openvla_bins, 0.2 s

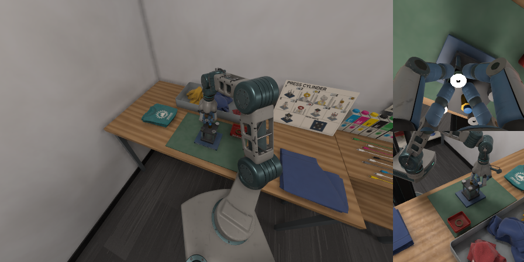R 65 -72 824, 0 64 76, 76 50 -42, 25, tips 0 -22 157, 22 0 157, 0 22 157, -22 0 157. Base. Camera 734, 0 -65 -76

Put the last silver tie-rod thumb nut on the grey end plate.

128 128 128 128 128 128 47 128 128 128 130 128 128 128 130 128 127 128 128 128 128 128
